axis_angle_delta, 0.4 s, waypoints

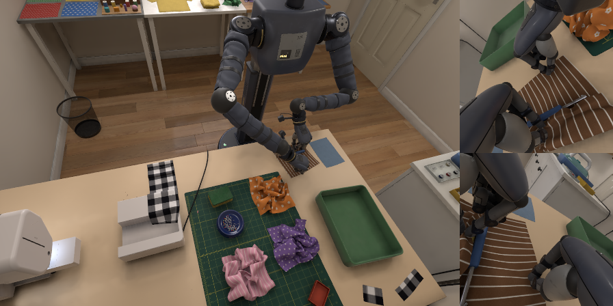R 513 -27 765, 5 13 -99, 33 93 14, 0, tips 10 44 123, 17 49 125, 6 45 63, -10 43 56, -22 42 51. L 401 14 778, 0 0 -100, -98 -18 0, 0, tips 15 -34 124, 17 -48 125, 6 -44 67, -10 -41 60, -22 -40 54. Base. Camera 954 -574 1677, -54 23 -81, 28 96 8

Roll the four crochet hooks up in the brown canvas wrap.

right position: 0.1 0.0 -0.1; thumb: 0.7 2.6 -1.3; index: 0.5 -2.7 -1.5; middle: 0.0 0.0 0.0; ring: 0.0 0.0 0.0; little: 0.0 0.0 0.0
left position: -0.1 0.1 0.0; rotation: 0.90 -0.34 0.29 0.2; thumb: 0.1 -0.9 -0.2; index: 0.1 0.8 -0.3; middle: 0.0 0.0 0.0; ring: 0.0 0.0 0.0; little: 0.1 0.0 0.0
base: 0.0 0.0 0.0
